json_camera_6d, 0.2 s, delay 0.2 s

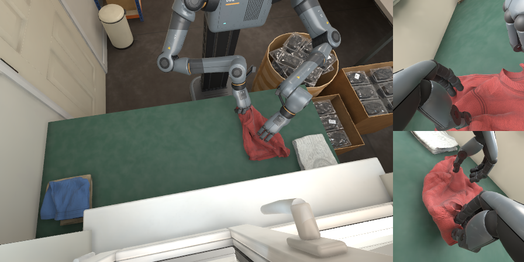R 223 -122 1017, -3 28 96, 38 89 -25, 0, tips 18 44 121, 25 60 125, 6 58 125, -13 52 121. L 330 -1 964, 0 38 93, 72 -65 27, 41, tips 17 -18 124, 26 -75 125, 6 -75 124, -15 -75 121. Base. Camera 974, 1 -38 -93
{"right": {"position": [0.223, -0.122, 1.017], "rotation": [0.926, -0.352, 0.136, 0.376, 0.894, -0.245], "gripper": 0.000, "thumb": [0.018, 0.044, 0.121], "index": [0.025, 0.060, 0.125], "middle": [0.006, 0.058, 0.125], "ring": [-0.013, 0.052, 0.121]}, "left": {"position": [0.330, -0.001, 0.964], "rotation": [-0.698, -0.664, 0.268, 0.716, -0.646, 0.265], "gripper": 0.041, "thumb": [0.017, -0.018, 0.124], "index": [0.026, -0.075, 0.125], "middle": [0.006, -0.075, 0.124], "ring": [-0.015, -0.075, 0.121]}, "base": [0.000, 0.000, 0.000]}

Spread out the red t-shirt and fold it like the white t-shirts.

{"right": {"position": [0.224, -0.122, 1.017], "rotation": [0.926, -0.353, 0.135, 0.377, 0.893, -0.245], "gripper": 0.000, "thumb": [0.022, 0.070, 0.106], "index": [0.023, 0.037, 0.115], "middle": [0.006, 0.048, 0.120], "ring": [-0.013, 0.053, 0.121]}, "left": {"position": [0.308, 0.003, 0.977], "rotation": [-0.648, -0.706, 0.284, 0.761, -0.600, 0.246], "gripper": 0.041, "thumb": [0.017, -0.018, 0.124], "index": [0.026, -0.075, 0.125], "middle": [0.006, -0.076, 0.124], "ring": [-0.015, -0.075, 0.121]}, "base": [0.000, 0.000, 0.000]}
